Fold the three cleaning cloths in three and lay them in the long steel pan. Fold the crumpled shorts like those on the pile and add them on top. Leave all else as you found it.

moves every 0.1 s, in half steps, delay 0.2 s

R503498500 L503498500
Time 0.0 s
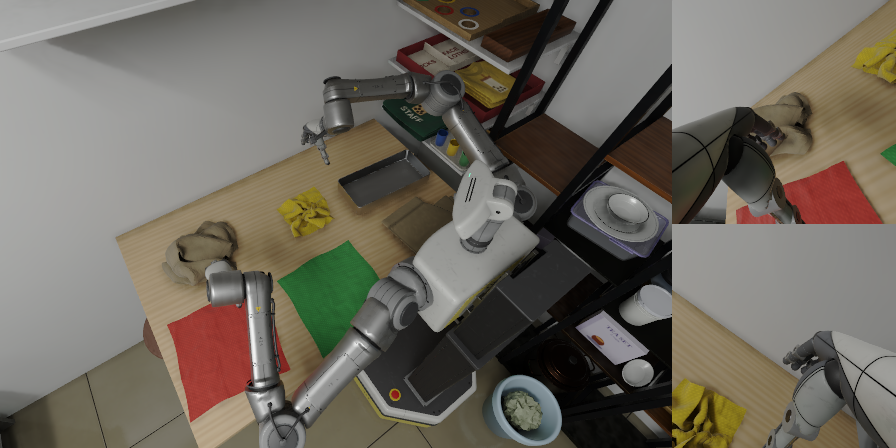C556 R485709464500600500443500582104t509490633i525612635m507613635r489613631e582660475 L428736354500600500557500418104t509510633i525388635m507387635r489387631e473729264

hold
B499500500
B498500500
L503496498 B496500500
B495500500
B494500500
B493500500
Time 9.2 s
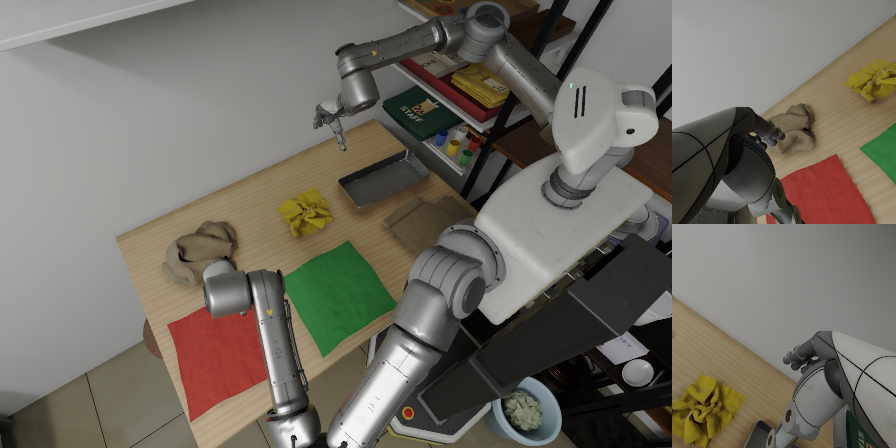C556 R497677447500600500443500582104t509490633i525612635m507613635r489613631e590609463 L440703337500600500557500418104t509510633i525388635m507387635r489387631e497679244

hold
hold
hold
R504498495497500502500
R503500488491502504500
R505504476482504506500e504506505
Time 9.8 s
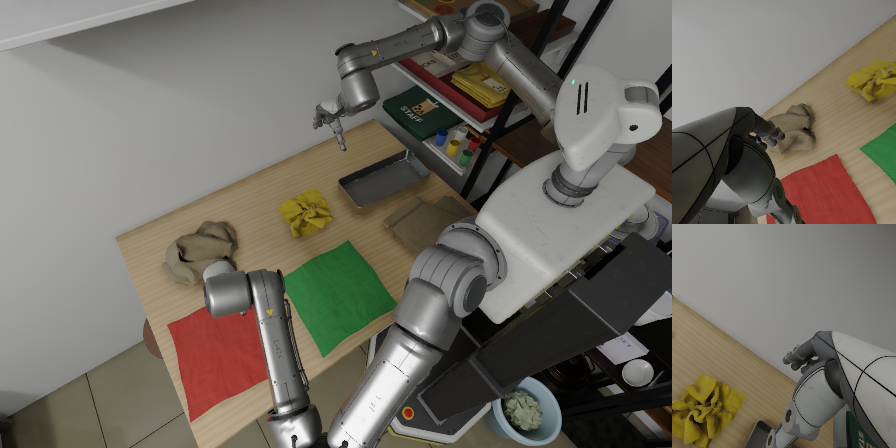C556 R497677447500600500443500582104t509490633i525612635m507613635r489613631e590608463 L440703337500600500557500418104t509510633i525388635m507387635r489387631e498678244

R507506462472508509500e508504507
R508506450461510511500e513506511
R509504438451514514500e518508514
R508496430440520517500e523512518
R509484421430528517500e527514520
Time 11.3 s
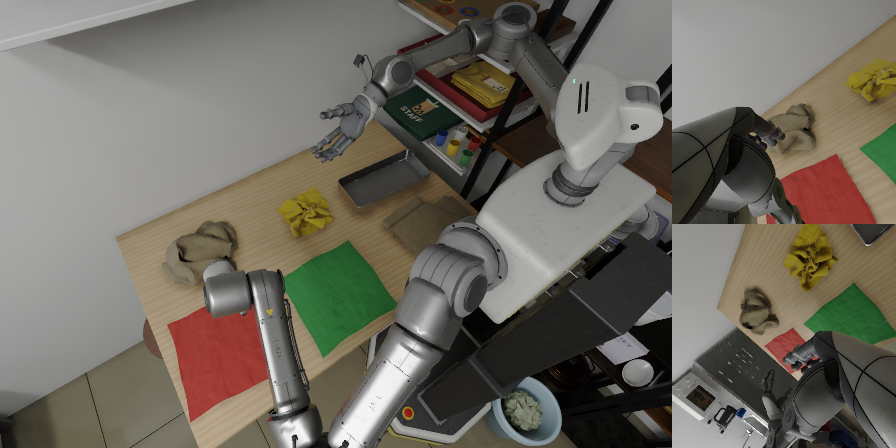C556 R492642415418486444490599490104t509490633i525612635m507613635r489613631e614615477 L440703337500600500557500418104t509510633i525388635m507387635r489387631e498678244

R509482647358590473500
R517488493498500501500 B500500500
R513490498
hold
hold
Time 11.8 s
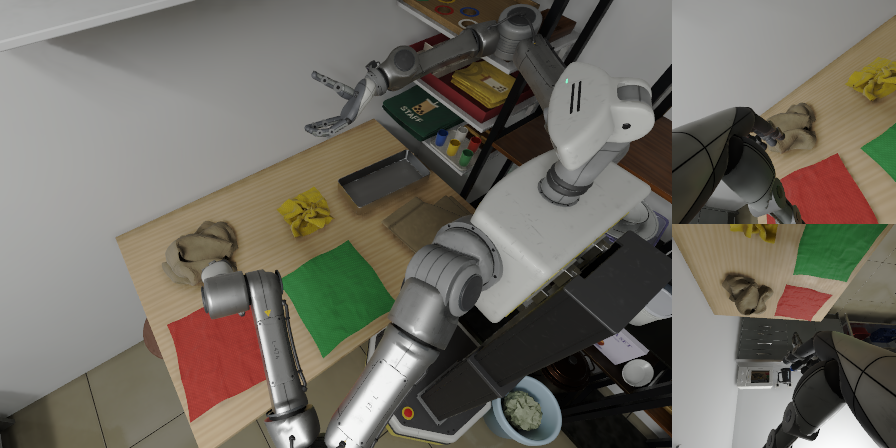C556 R488634428404475484488583445104t509490633i525612635m506613635r489613631e621617479 L439704337500600500557500418104t509510633i525388635m507387635r489387631e498678244

hold
R508496497
R500496500
R494496502
R490496503
hold
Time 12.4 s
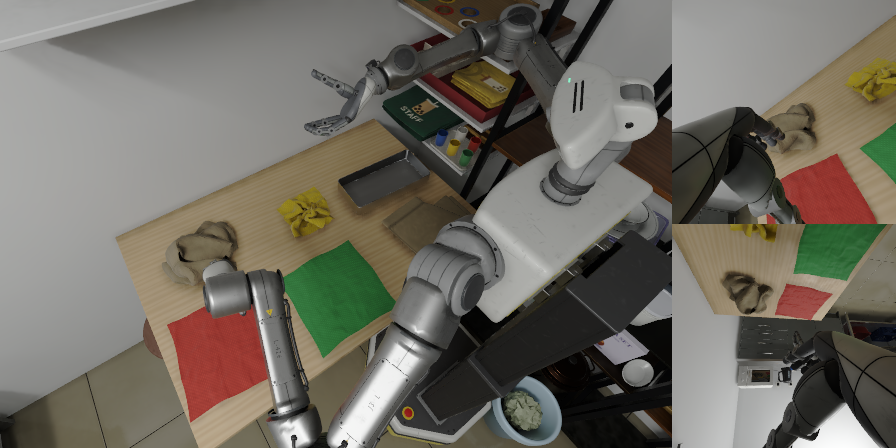C556 R488633429404475484488583445104t509490633i525612635m506613635r489613631e621617479 L440703337500600500557500418104t509510633i525388635m507387635r489387631e499678244

R503500498 B500501500
B500507500
B500517500
B500529500
B500539500
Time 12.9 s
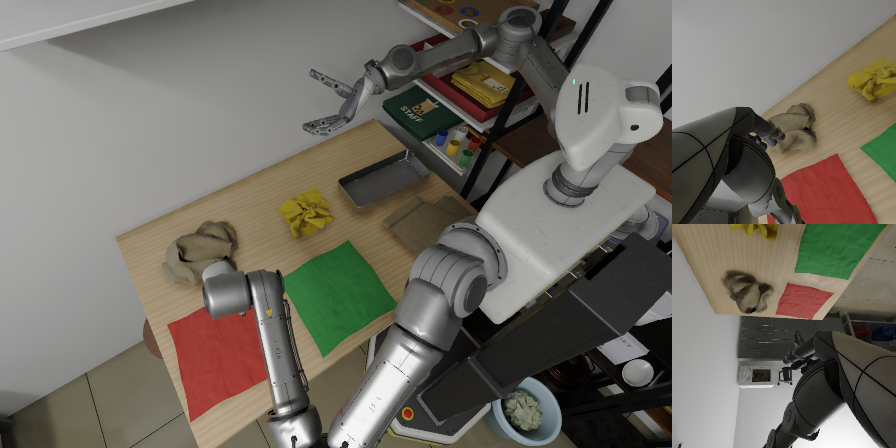C556 R487633429404475485487583445104t509490633i525612635m506613635r489613631e619618478 L439703337500600500557500418104t509510633i525388635m507387635r489387631e497678244

B500547500
B500554500
B500558500
B501560500
B501560499
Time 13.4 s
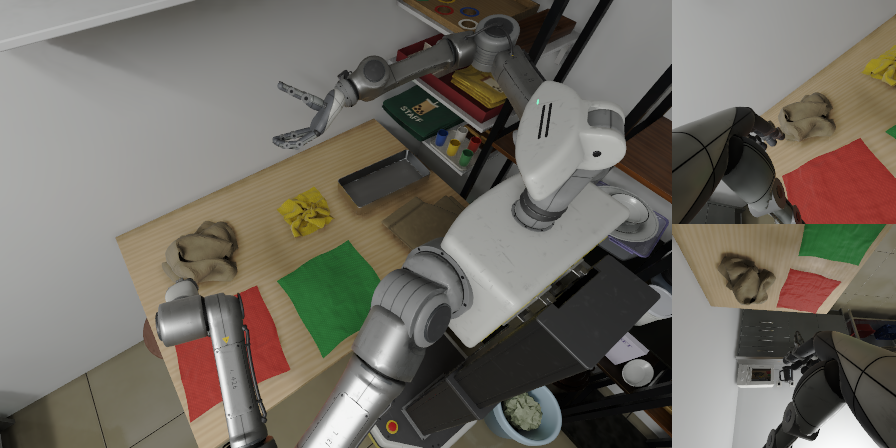C556 R467633415404475484487583445104t509490633i525612635m506613635r489613631e601618466 L420703323500600500557500418104t509510633i525388635m507387635r489387631e480678232

B500558499
B500554500
B500548500
B500540500
B500530500
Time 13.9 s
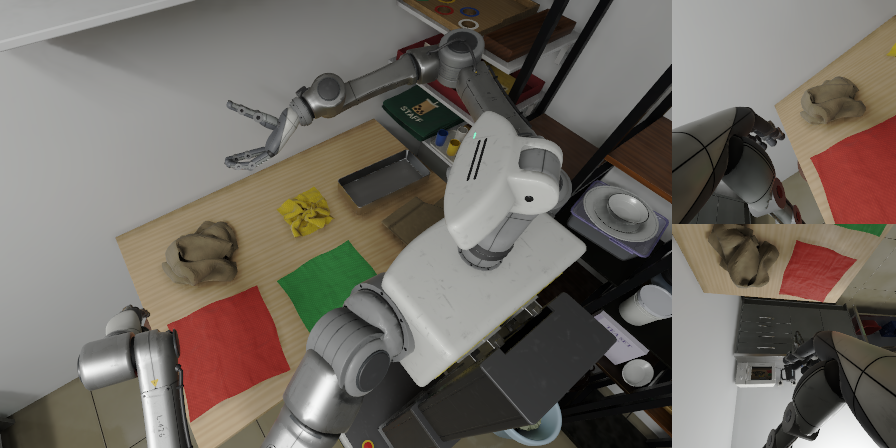C556 R442633398404475484487583445104t509490633i525612635m506613635r489613631e577618449 L395704306500600500557500418104t509510633i525388635m507387635r489387631e455678215

B500519500
hold
hold
hold
hold
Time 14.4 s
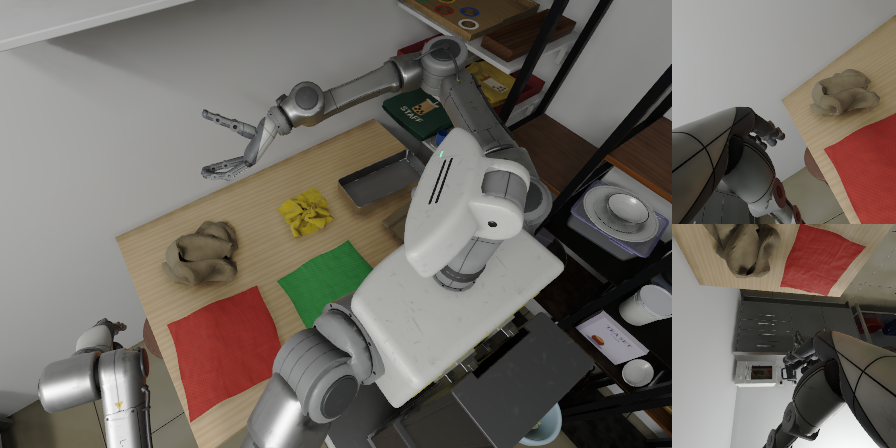C556 R433634392404475485487583445104t509490633i525612635m506613635r489613631e566618442 L386704300500600500557500418104t509510633i525388635m507387635r489387631e443678207

hold
hold
hold
hold
hold
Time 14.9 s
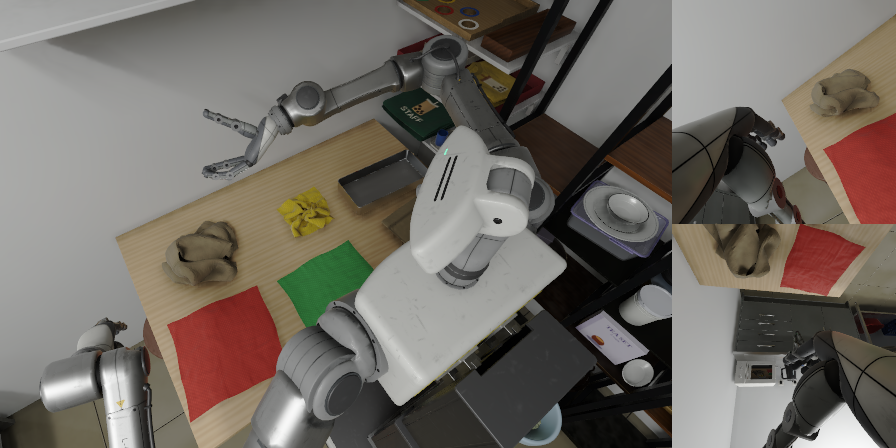C556 R433633392404475485487583445104t509490633i525612635m506613635r489613631e566618441 L386703300500600500557500418104t509510633i525388635m507387635r489387631e444678207

hold
hold
hold
R500496500493504500500
R496492505479512498500
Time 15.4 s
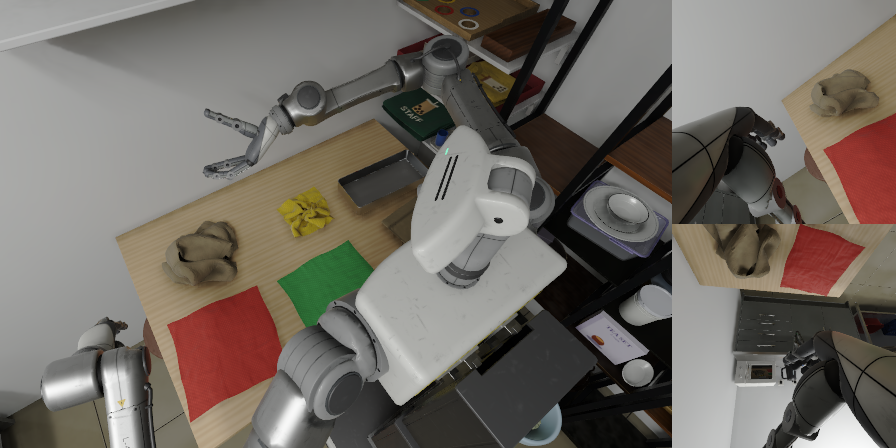C556 R434633392404475485487583445104t509490633i525612635m506613635r489613631e566618442 L386703300500600500557500418104t509510633i525388635m507387635r489387631e444678207

R494490512465520496500
R493492520452530493500
R492502533439540488500
R496518555425550483500e500520503
R506540580416560477500e506530505
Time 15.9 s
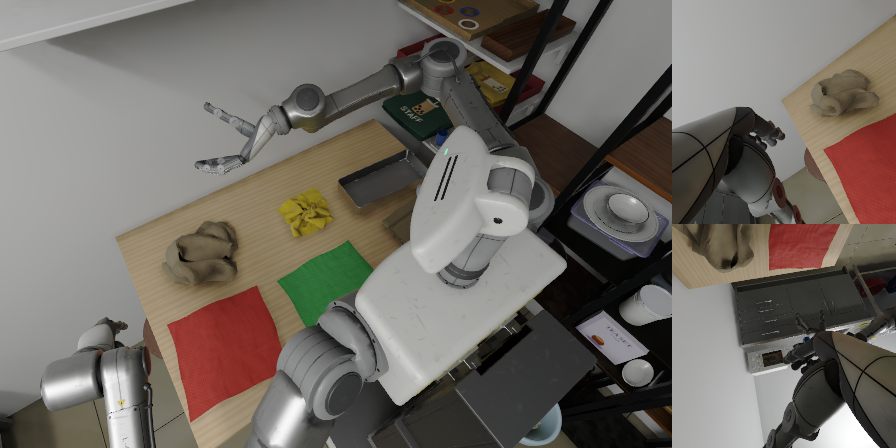C556 R431632397403478508479565427104t509490633i525612635m506613635r489613631e565619442 L386703300500600500557500418104t509510633i525388635m507387635r489387631e444678207

R522568598410570469500e515522507
R543596602406578463500e516516505
R570622598405586456500e523516508
R602638599406594453500e533510508
R638638607407604452500e552498509
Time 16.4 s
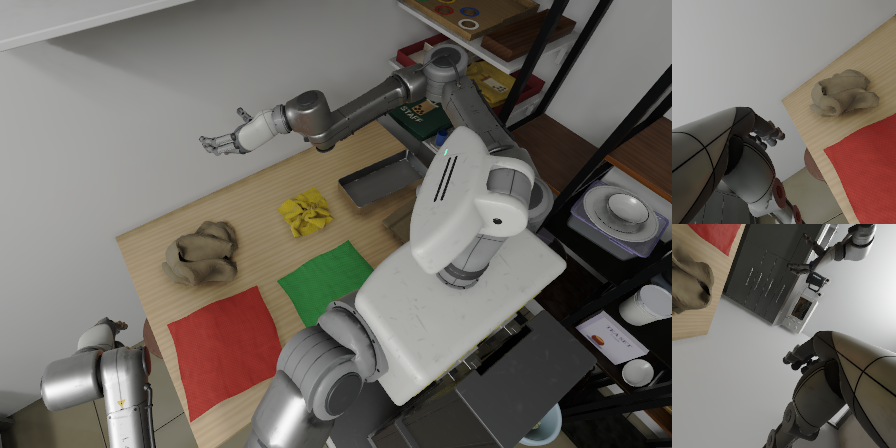C556 R436651421427531560440511421104t509490633i525612635m506613635r489613631e568624443 L386703300500600500557500418104t509510633i525388635m507387635r489387631e444678207

R669626612411612454500e569488509
R690610599416616457500e576482506
R697596571428616459500e577482503
R693578539438612459500e569482499
R678560513446602460500e562484497
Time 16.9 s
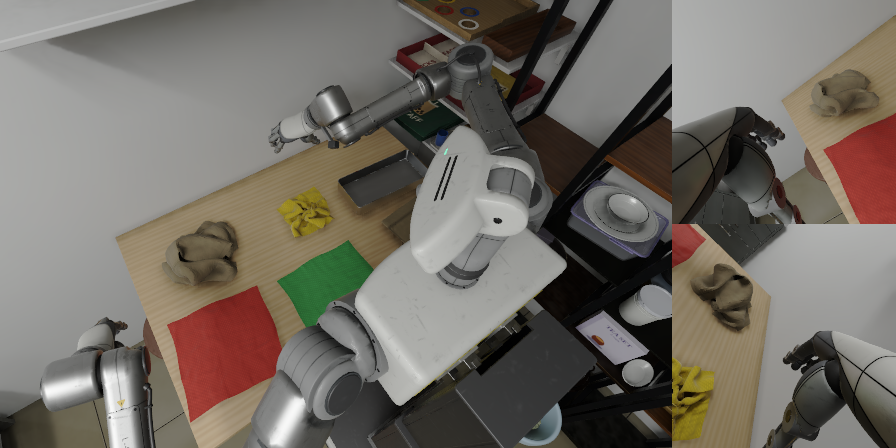C556 R479687446508592538400509500104t509490633i525612635m506613635r489613631e584624445 L386703300500600500557500418104t509510633i525388635m507387635r489387631e444678207

R660542494454590462500
R637528486464576464500
R611516483473562470500
R584508483479546475500
R555504487487530482500
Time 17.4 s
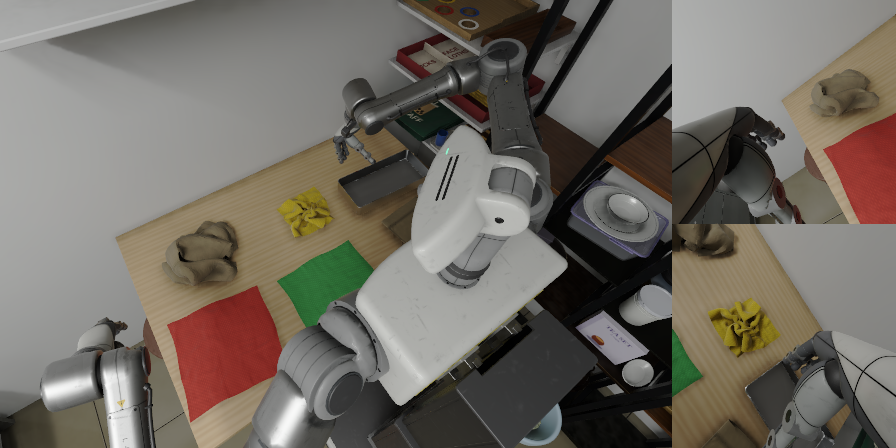C556 R521700445544586475437550559104t509490633i525612635m506613635r489613631e601620444 L386703300500600500557500418104t509510633i525388635m507387635r489387631e444678207

R528500494494514489500
R510498497
hold
R502500499500500500500
hold
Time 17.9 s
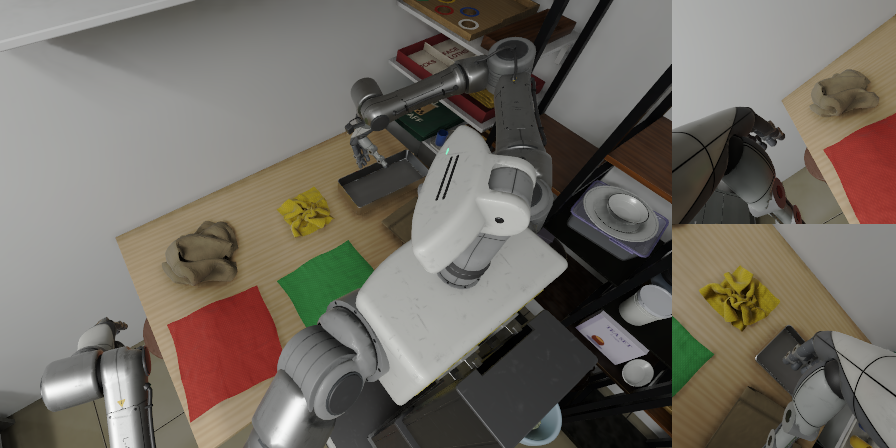C556 R531700442547579460454561565104t509490633i525612635m506613635r489613631e606619443 L386703300500600500557500418104t509510633i525388635m507387635r489387631e444678207

B497500500
R503498500 B489501500
B475502501
B461504501
B450505501
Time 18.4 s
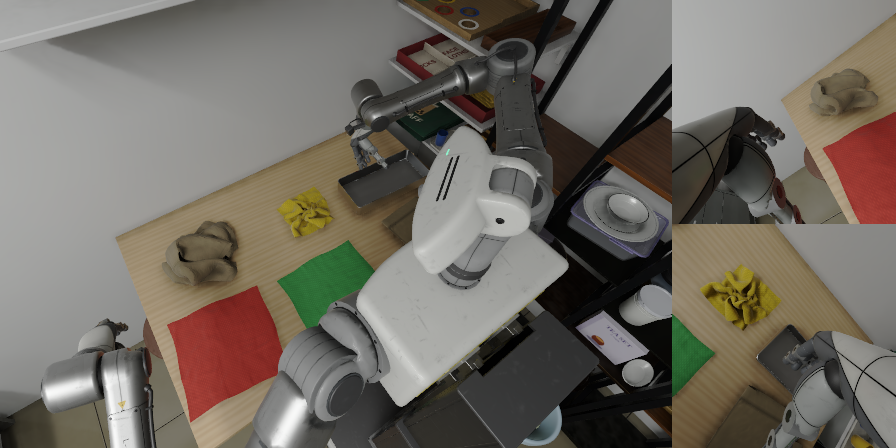C556 R532701440547578459455561565104t509490633i525612635m506613635r489613631e606619442 L387704299500600499557499418104t509510633i525388635m507387635r489387631e445678206

B442505501
B437505501
B435505501
B437506501
B443505501
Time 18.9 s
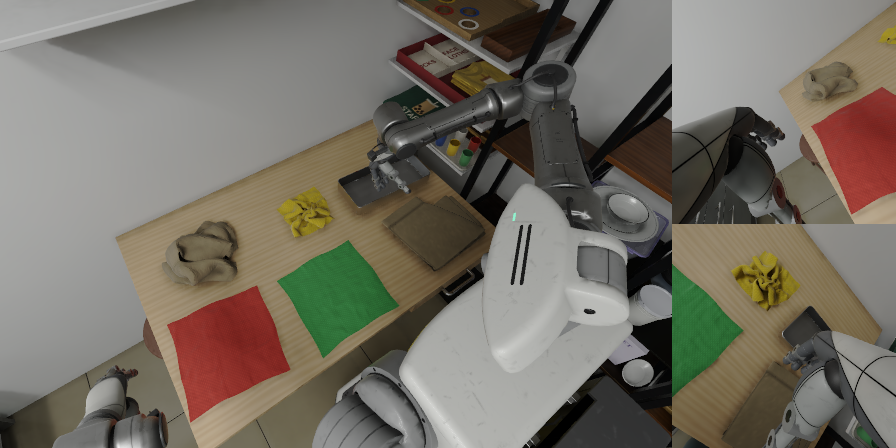C556 R544700417547579460454560565104t509490633i525612635m506613635r489613631e619619420 L400703275500600500557500418104t509510633i525388635m507387635r489387631e458678182

B452504501
B464503501
B477502501
hold
hold
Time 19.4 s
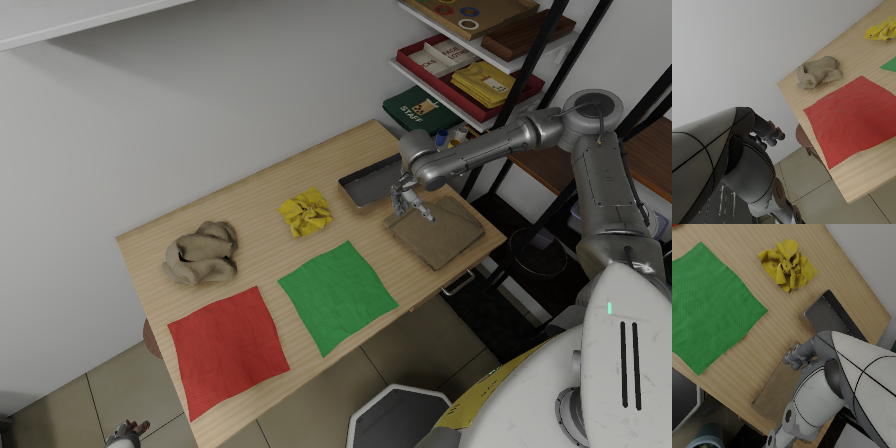C556 R558700392547579460454560565104t509490633i525612635m506613635r489613631e631620396 L415703249500600500557500418104t509510633i525388635m507387635r489387631e472678159

hold
hold
hold
hold
hold
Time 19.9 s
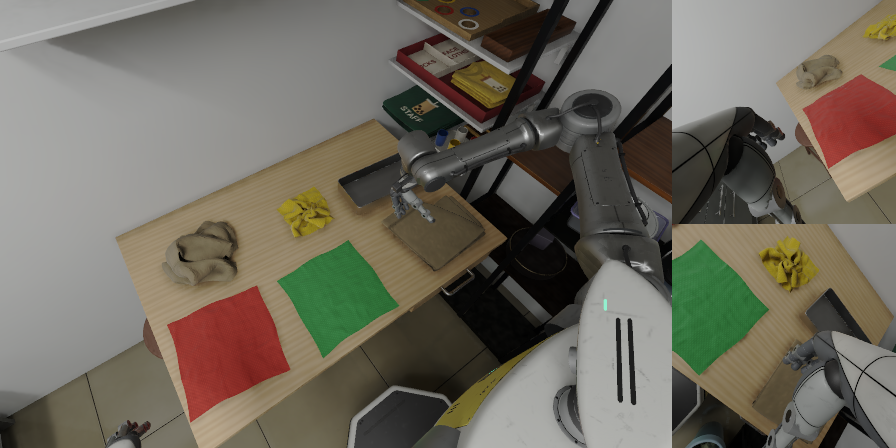C556 R558701392547578460454561565104t509490633i525612635m506613635r489613631e633620394 L414703250500600500557500418104t509510633i525388635m507387635r489387631e473678157

hold
hold
hold
R503500498 L506498501
R502504493502500503500t501504501i500496501m500496500r500496500 L515504507t501496501i500504501m500504500r500504500
